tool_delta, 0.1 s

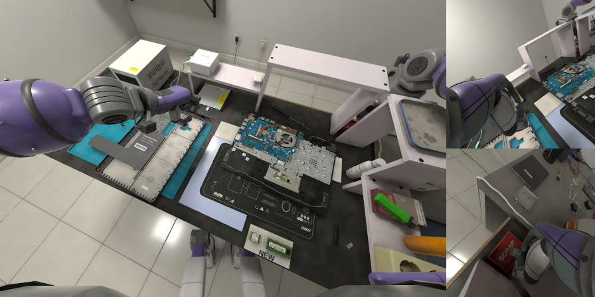R 501 446 332, -47 88 5, 83 46 -30, 7, tips 18 32 106, 18 63 108, 6 44 69, -10 41 61. L -93 369 299, 27 96 10, -55 24 -80, 5, tips 17 -32 106, 18 -62 107, 7 -43 74, -10 -40 66. Base. Head 0 63. Camera 502, 0 89 45, 100 0 0

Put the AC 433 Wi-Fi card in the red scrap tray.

R501502504500500500493t500504498i501496498m500500500r500500500 L500500499500500500499t500499499i500500500m500500500r500500501 B500500500 E500499
